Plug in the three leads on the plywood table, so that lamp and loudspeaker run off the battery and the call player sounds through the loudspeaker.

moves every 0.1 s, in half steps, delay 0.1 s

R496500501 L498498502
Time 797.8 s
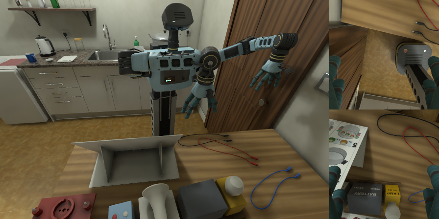C537 R540595375500600500594500534112t519434631i519566631m481566631r481434631e467553395 L635592429500600500406500466112t519566631i519434631m481434631r481566631e634560502

R498494502 L498494502
R498484502e502486500 L496482501e500482498
R498466502e502468500 L496466501e500466498
R496448501e502452500 L496448501e500448498
R496432501e504442501 L496434501e499438496
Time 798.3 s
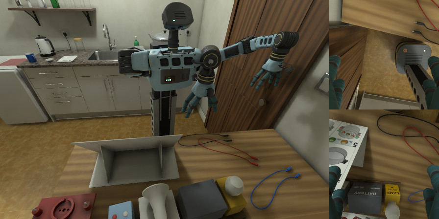C537 R540593375500600500594500534112t519434631i519566631m481566631r481434631e467551395 L635590429500600500406500466112t519566631i519434631m481434631r481566631e634558502

R496426501e504438503 L498426502e499434496
R496430501e504438501 L498430502e499434496
R498436502e504438501 L498434502e498436498
R498440502e502440500 L496438501e498436498
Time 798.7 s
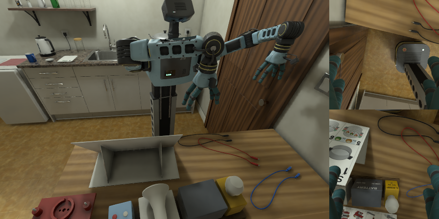C537 R540583375500600500594500534112t519434631i519566631m481566631r481434631e467542395 L635579429500600500406500466112t519566631i519434631m481434631r481566631e634549501

R498442502e502442500 L496440501e500438498
R496440503e502442500 L496438501e500438498
R496442503e502442498 L496442501e500440498
R496452501e500446498 L498452502e502446500
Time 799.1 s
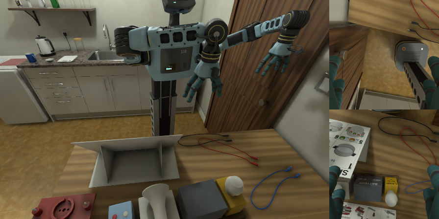C537 R540574375500600500594500534112t519434631i519566631m481566631r481434631e467533395 L635570429500600500406500466112t519566631i519434631m481434631r481566631e634539501

L498470502e502462500
hold
R498494502
hold
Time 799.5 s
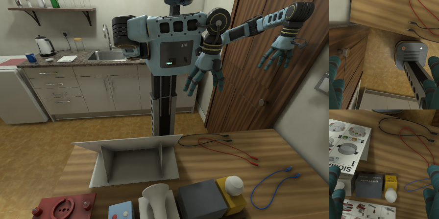C537 R540568375500600500594500534112t519434631i519566631m481566631r481434631e467526395 L635565429500600500406500466112t519566631i519434631m481434631r481566631e634533502

hold
L496496503
hold
hold
hold
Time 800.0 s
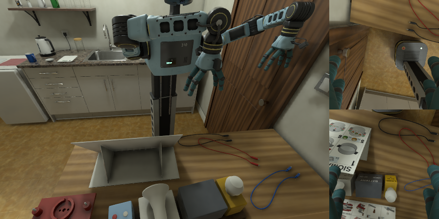C537 R540568375500600500594500534112t519434631i519566631m481566631r481434631e467525395 L635564429500600500406500466112t519566631i519434631m481434631r481566631e634532502

hold
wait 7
R489502494500508498500
R469510474503526496500e477520489
R435526443503556494500e446540479
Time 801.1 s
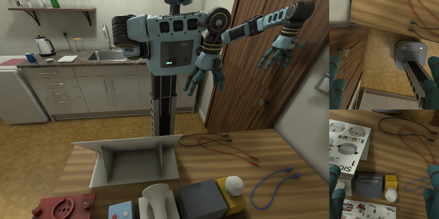C537 R540568374500600500595500532112t519434631i519566631m481566631r481434631e467525395 L636564429500600500406500466112t519566631i519434631m481434631r481566631e634532502

R393546411505592493500e413564472
R348570385507626493500e380582476
R305592375509654495500e356600487
R272608381508670499500e346600506
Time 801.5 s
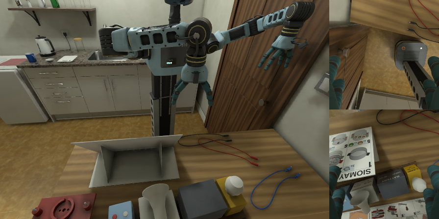C537 R524575361505600502599496484112t519434631i519566631m481566631r481434631e455533391 L636564429500600500406500466112t519566631i519434631m481434631r481566631e634532502

R251614401505674505500e343596528
R253608427503664510500e355584545
R280592457500640514500e380566551
R329568478500606514500e416544543
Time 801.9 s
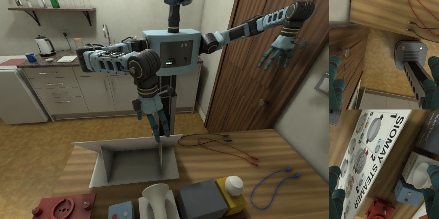C537 R488592345505600501549499413112t519434631i519566631m481566631r481434631e431548394 L635564429500600500406500466112t519566631i519434631m481434631r481566631e634533502

R390542492499566510500e450528528
R444520497499534506500
hold
hold
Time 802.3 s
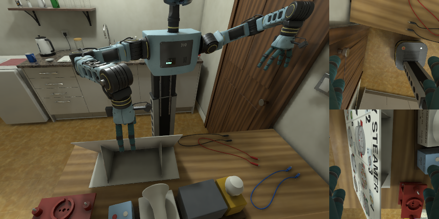C537 R470599343501600500514500401112t519434631i519566631m481566631r481434631e420554400 L635564429500600500406500466112t519566631i519434631m481434631r481566631e634532502

hold
hold
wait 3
R499498504
hold
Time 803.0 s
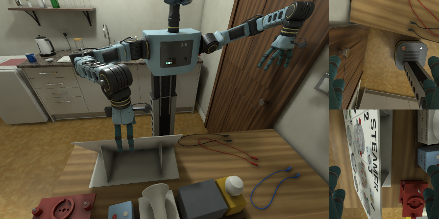C537 R470599342500600500513500401112t519434631i519566631m481566631r481434631e419554400 L635564429500600500406500466112t519566631i519434631m481434631r481566631e634532502

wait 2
R499498504t500506500i500494500m500494500r500506500
Rt500512500i500488500m500488500r500512500
Rt500512500
Rt500511500i500489500m500489500r500511500
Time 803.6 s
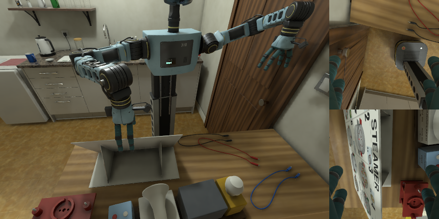C537 R470599343500600500513500401105t519440631i519561632m481561632r481439632e419554400 L635564429500600500406500466112t519566631i519434631m481434631r481566631e634532502

Rt500511500i500489500m500489500r500511500
Rt500511496i500489498m500489498r500511498
Rt500509494i500490494m500490494r500510494
Rt500509500i500486500m500486500r500514500
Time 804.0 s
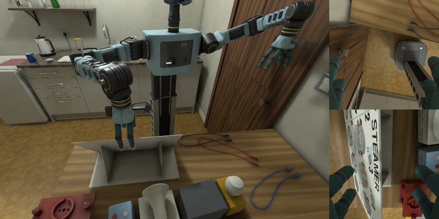C537 R470599343500600500513500401078t519454631i519548631m481548631r481452631e419554400 L635564429500600500406500466112t519566631i519434631m481434631r481566631e634532502

Rt500501497i500497496m500497496r500503496
Rt500508499i500487499m500487499r500513499
Rt500516495i500476494m500476494r500524494
Rt500502499i500497499m500497499r500503499
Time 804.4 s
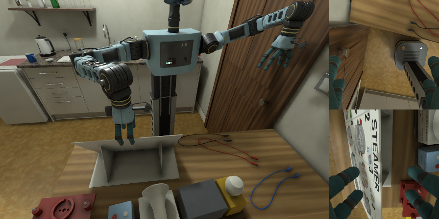C537 R470599343500600500513500401061t519461627i519538628m481538628r481462628e419554400 L635564429500600500406500466112t519566631i519434631m481434631r481566631e634532502

Rt500493499i500510498m500510498r500490498
hold
Rt500493500i500511499m500511499
hold
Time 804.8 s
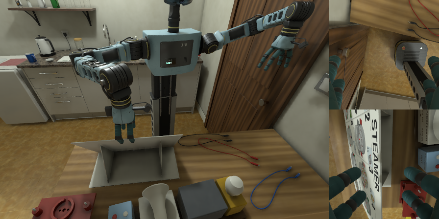C537 R470599343500600500513500401059t519462625i519536626m481536626r481464626e419554400 L635564429500600500406500466112t519566631i519434631m481434631r481566631e634532502

hold
R497504506
R497512510
R496524516
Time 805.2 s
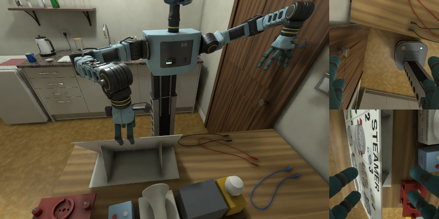C537 R470599343500600500513500401065t519459626i519540625m481540625r481459625e419554400 L635564429500600500406500466112t519566631i519434631m481434631r481566631e634532502

R495534520500502500500
R495542524
R495546524
R495542522
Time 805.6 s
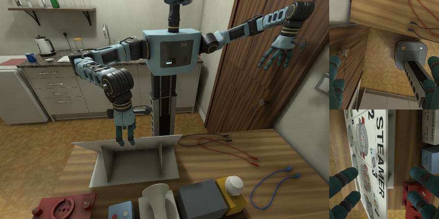C537 R469605346500600500512500401065t519459626i519541625m481541625r481459625e417556401 L635564429500600500406500466112t519566631i519434631m481434631r481566631e634532502

R496538518
R498528514
R499520510
hold
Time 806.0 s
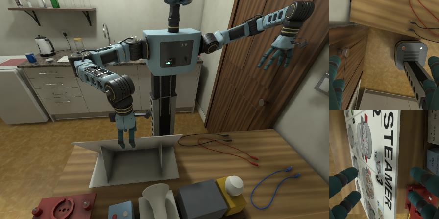C537 R469610348500600500512500401065t519459626i519541625m481541625r481459625e415558403 L635564429500600500406500466112t519566631i519434631m481434631r481566631e634532502

hold
hold
hold
Rt500506505i500493504m500493504r500507504
Rt500511506
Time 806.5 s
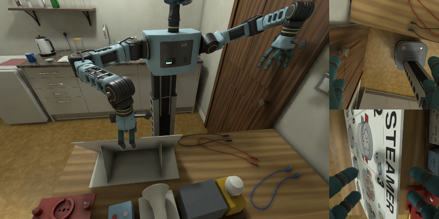C537 R469611348500600500512500401065t519459626i519540626m481541625r481459625e415558403 L635564429500600500406500466112t519566631i519434631m481434631r481566631e634532502

Rt500514505i500493504m500493504r500507504
Rt500519502i500490502m500490502r500510502
Rt500521499i500488501m500488501r500512501
Rt500522497i500487500m500487500r500513500
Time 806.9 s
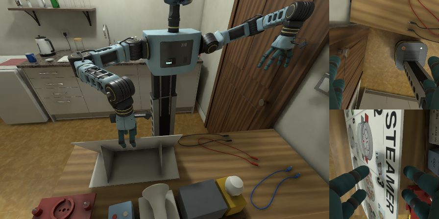C537 R469611348500600500512500401039t519476632i519531630m481531630r481468630e415558403 L635564429500600500406500466112t519566631i519434631m481434631r481566631e634532502

Rt500519497i500487500m500487500r500513500
Rt500512497i500487499m500487499r500513499
Ri500487498m500487498r500513498
Rt500504499i500487498m500487498r500513498
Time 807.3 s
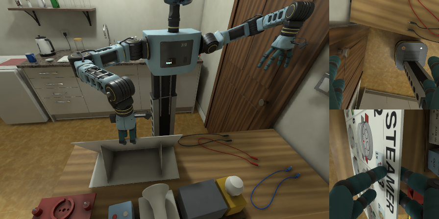C537 R469611348500600500512500401004t519497629i519517630m481517630r481483629e415558403 L635564429500600500406500466112t519566631i519434631m481434631r481566631e634532502

Rt500505498i500487496m500486496r500513497
Rt500507497i500486496m500486496r500512497
Rt500509496i500486495m500486495
Rt500512494r500507498
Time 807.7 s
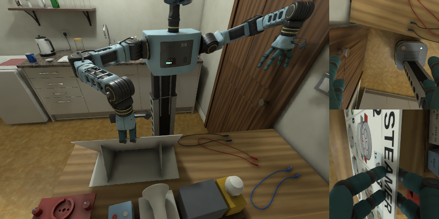C537 R469611348500600500512500401000t519496629i519512630m481511630r481495627e415558403 L635564429500600500406500466112t519566631i519434631m481434631r481566631e634532502

R499500504t500514492r500511495
R498496512498502502500t500516491r500514494
R499492524
R496484542
R494476560t500501499r500504497
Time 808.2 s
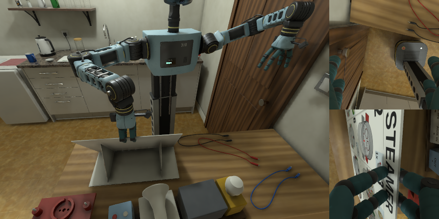C537 R469611350500600500512500401000t519498628i519513631m481513631r481499627e414558404 L635564429500600500406500466112t519566631i519434631m481434631r481566631e634532502

R492470574r500505495
R491468582
R490462577t500503498r500508494
R491456569t500506497r500512492
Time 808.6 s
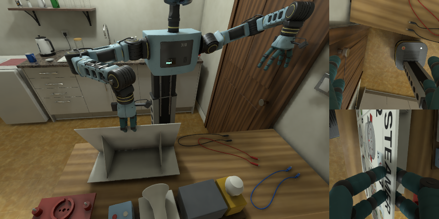C537 R468606360500600499512499401000t519496629i519511630m481511630r481496627e409557409 L635564429500600500406500466112t519566631i519434631m481434631r481566631e634532502

R492448559t500510497r500515491
R493442556
R487448565
R478462576
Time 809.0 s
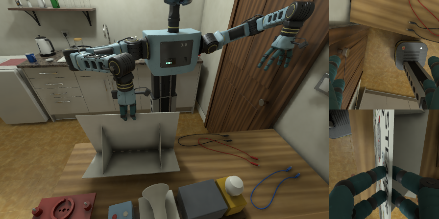C537 R467599370500600499512499401000t519497630i519511630m481511630r481497626e405556413 L635564429500600500406500466112t519566631i519434631m481434631r481566631e634532502

R454478573
R428488557
R401494531
R382496511
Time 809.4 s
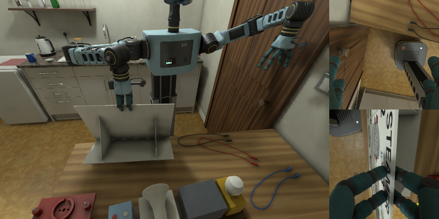C537 R460595380500600499512499401000t519497630i519512631m481511630r481497626e399555422 L635564429500600500406500466112t519566631i519434631m481434631r481566631e634532502

R370496495e464504586
R362496488e471506579
R361496486e479510570
R360496488
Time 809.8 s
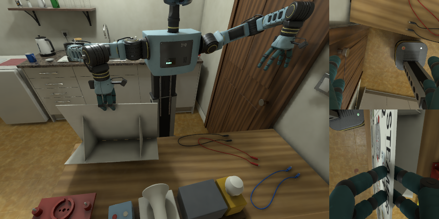C537 R440595379500600499512499401000t519498630i519512631m481511630r481498626e393555436 L635564429500600500406500466112t519566631i519434631m481434631r481566631e634532502

R360498488500498502500
R362498488
R371502487
R384508489
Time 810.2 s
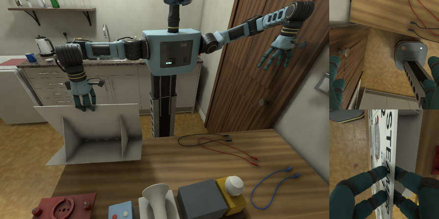C537 R419595376500600500512500401000t519498630i519512631m481511630r481498626e391556445 L635564429500600500406500466112t519566631i519434631m481434631r481566631e634532502

R412520490
R440532494
R469540490
R488542484
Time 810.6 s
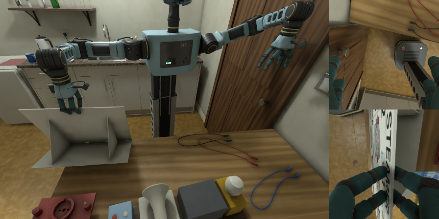C537 R406599374500600500512500401000t519498630i519512631m481511630r481498626e390555449 L635564429500600500406500466112t519566631i519434631m481434631r481566631e634532502

R500538470
R504530458
R507526448
R508524442
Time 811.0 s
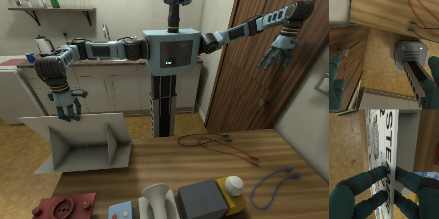C537 R405605369500600500512500401000t519498629i519512631m481511630r481498626e391555446 L635564429500600500406500466112t519566631i519434631m481434631r481566631e634532502

R508524442r500504499
R507526446r500505500
R506522456t500507497r500506499
R504518468r500508498
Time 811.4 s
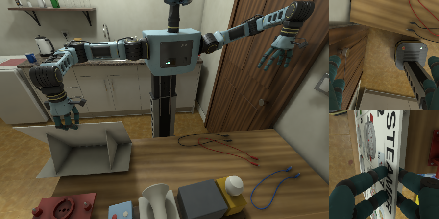C537 R406608360500600500513500401000t519498629i519513631m481512631r481498627e393555437 L635564429500600500406500466112t519566631i519434631m481434631r481566631e634532502

Rr500510497
Rr500511495
R500502500
hold
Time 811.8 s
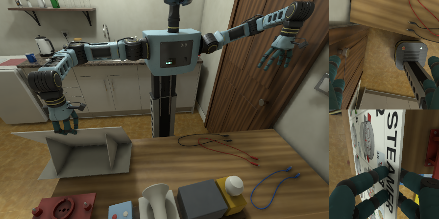C537 R407610357499600500512500401000t519499629i519514631m481513631r481500627e394556433 L635564429500600500406500466112t519566631i519434631m481434631r481566631e634532502

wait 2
Rt500481502i500512500m500512500r500486504
Rt500479503i500514501m500514501r500485504
Rt500480502i500514501m500514501r500482506
R500500502t500477501i500516501m500516501r500483504
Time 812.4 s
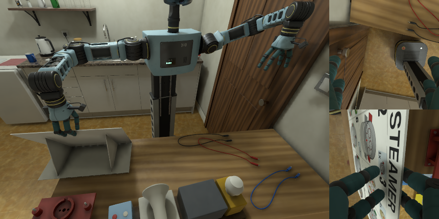C537 R407610357499600500512500401023t519483631i519522632m481522632r481490630e394556433 L635564429500600500406500466112t519566631i519434631m481434631r481566631e634532502

R502498502t500482500i500516500m500516500r500484502
Rt500488500i500516499m500516499r500486500
Rt500494499i500512498m500513498r500487499
R500500502t500497500i500504499m500505499r500488499
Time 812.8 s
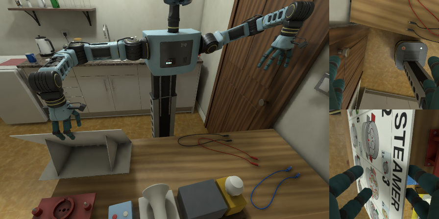C537 R407610357499600500512500401059t519464632i519539632m481539632r481473633e394556433 L635564429500600500406500466112t519566631i519434631m481434631r481566631e634532502

Rt500497500i500499500m500500499r500489499
Rt500497500m500497500
Ri500498500
hold
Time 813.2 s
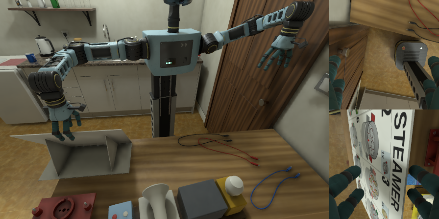C537 R407611357499600500512500401064t519461631i519541631m481541631r481462632e394556433 L635564429500600500406500466112t519566631i519434631m481434631r481566631e634532502

hold
R500488500
R500478498
R503458492
R503442492
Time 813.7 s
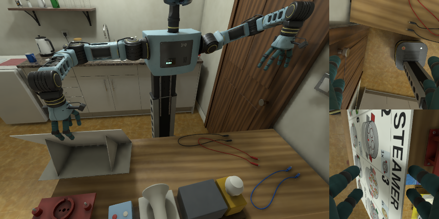C537 R407609357499600500512500401064t519460631i519540631m481540631r481461631e394556433 L635564429500600500406500466112t519566631i519434631m481434631r481566631e634532502

R501438508
R498442534
R493458572e482504558 Le501500496
R490474606e476508590
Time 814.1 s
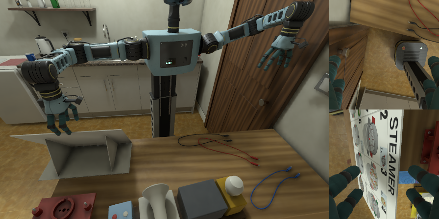C537 R407601357499600499512499401064t519460631i519540631m481540631r481461631e394555433 L635564428500600500406500466112t519566631i519434631m481434631r481566631e634532502

R497492631e477512614
R505506642e484512625
R520518640e491510628
R529524631e500512619
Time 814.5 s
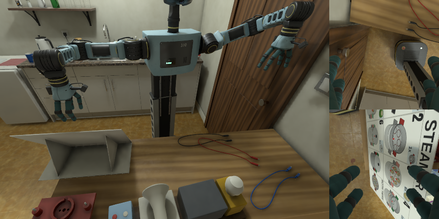C537 R406598374499600498513499401064t519460631i519540631m481540631r481461631e390556448 L635564429500600500406500466112t519566631i519434631m481434631r481566631e634533502

R530524609
R525518582
R517512553
hold
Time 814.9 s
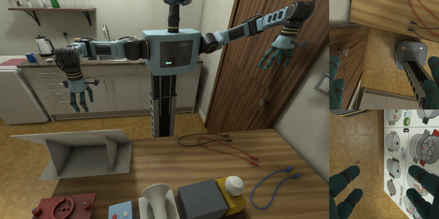C537 R410601391499600498513499401064t519460631i519540631m481540631r481461631e391558465 L635564429500600500406500466112t519566631i519434631m481434631r481566631e634532501

hold
hold
hold
hold
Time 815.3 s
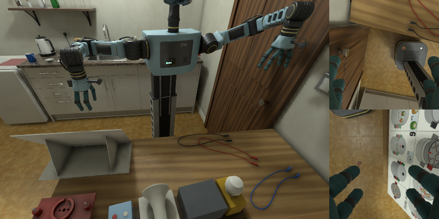C537 R411602394499600499512499401064t519460631i519540631m481540631r481461631e391558468 L635564429500600500406500466112t519566631i519434631m481434631r481566631e634532501

hold
B500503494
B501507483
B503512470
B504517458
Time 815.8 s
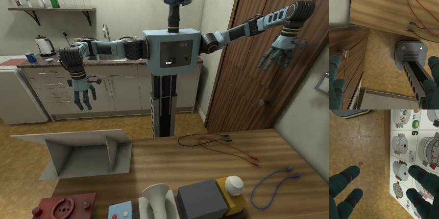C537 R410603397499600500510500401064t519460631i519540631m481540631r481461631e392558471 L634564426500600500405500468112t519566631i519434631m481434631r481566631e635532499

B505522447
B506525438
B507528431
B508530425
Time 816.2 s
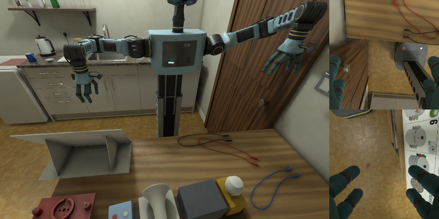C537 R406602413499600500496500400064t519460631i519540631m481540631r481461631e399558489 L632564409500600500402500482112t519566631i519434631m481434631r481566631e644532481

B508532422
B509532421
B508531422
B508530425
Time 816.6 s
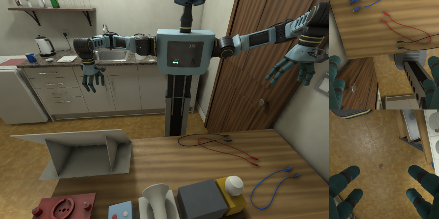C537 R404602439499600500473500404064t519460631i519540631m481540631r481461631e414558514 L624564384500600500400500505112t519566631i519434631m481434631r481566631e651532452

B507528430
B507525437
B505522446
B504518457
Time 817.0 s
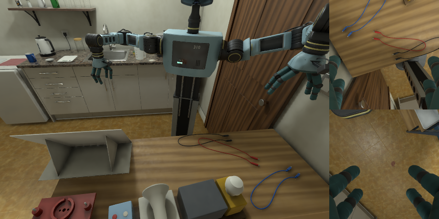C537 R408602462499600500454499411064t519460631i519540631m481540631r481461631e433558534 L612564363500600500403500525112t519566631i519434631m481434631r481566631e652532424

B503513469
B502507481
hold
hold
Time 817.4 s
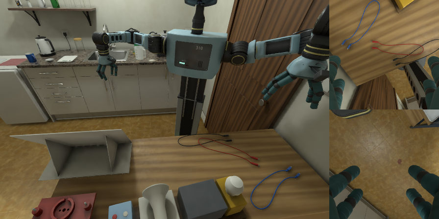C537 R411602473499600500445499416064t519460631i519540631m481540631r481461631e443558542 L605564354500600500406500535112t519566631i519434631m481434631r481566631e650532410

hold
hold
hold
hold
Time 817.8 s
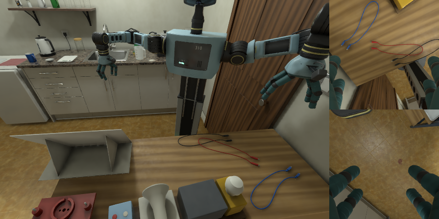C537 R411603473499600500445500416064t519460631i519540631m481540631r481461631e443558542 L604564354500600500406500535112t519566631i519434631m481434631r481566631e650532410

R502504502 L502504502
R502516502e500518500 L502516502e500518500
R499534504e500536500 L501532504e500534500
R502552502e500550500 L502552502e500552500
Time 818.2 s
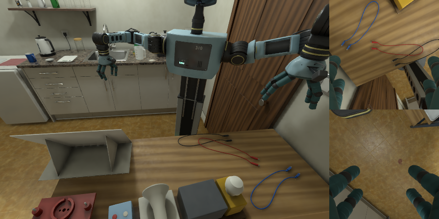C537 R411603473499600500445500416064t519460631i519540631m481540631r481461631e443558542 L604565354500600500406500535112t519566631i519434631m481434631r481566631e650533410

R502566502e502558500 L502566502e502562500
R502568500e502558500 L502570502e502564500
R502564502e500558500 L502566502e502562500
R502558502e500558500 L502558502e500560500
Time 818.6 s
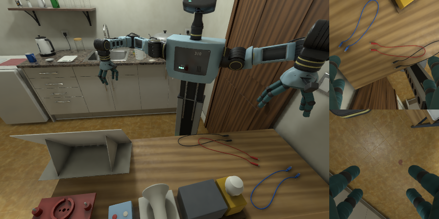C537 R411612473499600500445500416064t519460631i519540631m481540631r481461631e443567542 L604574354500600500406500535112t519566631i519434631m481434631r481566631e650542410

R502560502e500560500 L502560502e500560500
R502560502e500560500 L502558502e500560500
R500558502e500560500 L500558502e500560500
R500556502e500560500 L500556502e500560500
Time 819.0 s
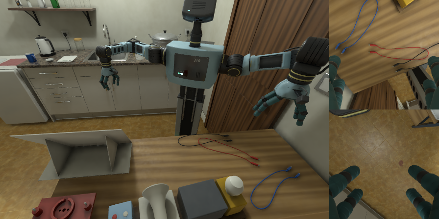C537 R411622473499600500445500416064t519460631i519540631m481540631r481461631e443576542 L604583354500600500406500535112t519566631i519434631m481434631r481566631e651551410

R500550502e498560500 L502550502e498556500
R502536502e498552500 L502536502e498544500
hold
hold
